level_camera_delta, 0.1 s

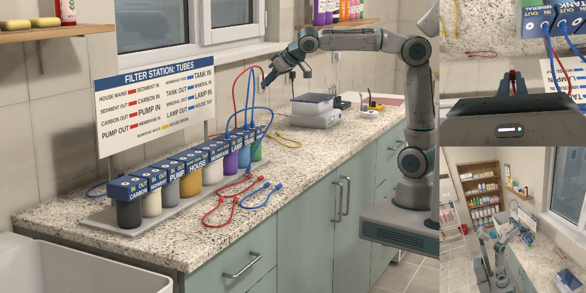R 158 342 2106, -61 70 37, -51 0 -86, 13. Base. Camera 1523, -1 26 96, 100 2 0

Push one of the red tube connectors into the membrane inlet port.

R519484535500500500487 B500500500
